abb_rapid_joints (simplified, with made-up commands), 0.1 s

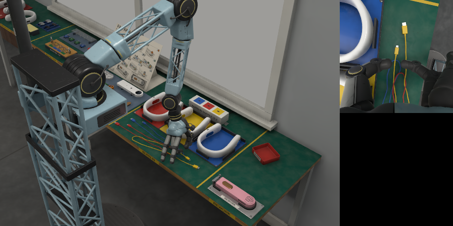R joints 6 65 -4 128 -130 22 -64, 465 -168 39, -1 -34 -94, -99 -12 6, 20, tips 0 -23 158, 30 124 157, 0 21 160, -30 124 157. Torso joints 698. Base. Camera -637 -1230 1489, 54 57 -62, 73 -68 0
MoveAbsJ [6.4,64.8,-3.5,127.5,-129.6,21.9,-64.2], v10, fine, tool0;
g_MoveTo 20.1;
Set_thumb [0.0,-22.8,157.6];
Set_index [30.3,124.3,156.6];
Set_middle [0.0,20.7,159.9];
Set_ring [-30.3,124.3,156.6];
Set_torso [698.3];
Set_base [0.0,0.0,0.0];

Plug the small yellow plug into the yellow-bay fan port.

MoveAbsJ [7.0,65.3,-3.4,127.2,-130.4,22.4,-64.2], v40, fine, tool0;
g_MoveTo 20.3;
Set_thumb [0.0,-22.5,157.8];
Set_index [30.3,124.2,156.8];
Set_middle [0.0,21.0,160.1];
Set_ring [-30.3,124.2,156.9];
Set_base [0.2,0.0,0.0];
